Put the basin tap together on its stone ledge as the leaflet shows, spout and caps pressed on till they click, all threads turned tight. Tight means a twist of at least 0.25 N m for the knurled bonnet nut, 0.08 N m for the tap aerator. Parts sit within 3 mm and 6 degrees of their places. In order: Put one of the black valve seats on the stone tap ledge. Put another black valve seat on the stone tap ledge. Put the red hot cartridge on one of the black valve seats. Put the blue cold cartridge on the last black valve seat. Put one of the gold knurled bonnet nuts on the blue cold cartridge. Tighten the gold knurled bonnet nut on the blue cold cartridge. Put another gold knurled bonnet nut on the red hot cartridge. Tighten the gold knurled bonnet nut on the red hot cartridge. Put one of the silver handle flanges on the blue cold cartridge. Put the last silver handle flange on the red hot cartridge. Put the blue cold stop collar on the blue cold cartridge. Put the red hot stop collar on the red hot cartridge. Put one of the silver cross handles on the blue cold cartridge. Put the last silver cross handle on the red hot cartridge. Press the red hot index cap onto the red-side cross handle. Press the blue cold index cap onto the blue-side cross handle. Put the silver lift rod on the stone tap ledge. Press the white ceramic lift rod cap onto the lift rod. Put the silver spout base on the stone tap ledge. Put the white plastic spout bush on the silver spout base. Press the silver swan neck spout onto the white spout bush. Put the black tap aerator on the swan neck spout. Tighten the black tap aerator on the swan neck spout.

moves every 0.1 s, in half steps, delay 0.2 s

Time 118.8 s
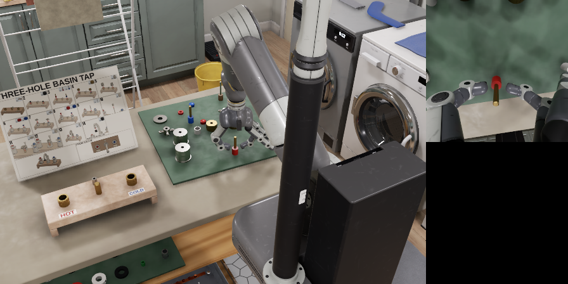C538 R515759567500600500599500514034t500470658i530625657m500527660r470624658e511619498

Rt500503500m500495500
Rt500503500m500495500
Rt500503500m500495500
Rt500504500m500495500
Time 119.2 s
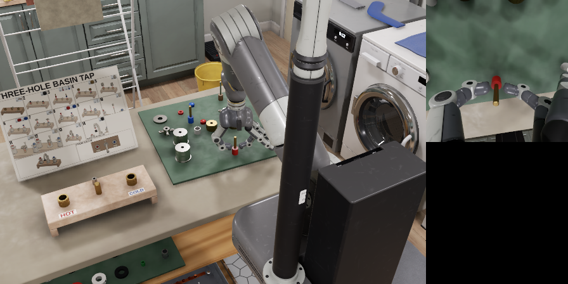C538 R515759567500600500599500514022t500475658i530625657m500521660r470623659e511619497

Rt500504500m500495500
Rt500504500m500495500
Rt500500499m500499499
Rt500503497i500498502m500493495r500499500
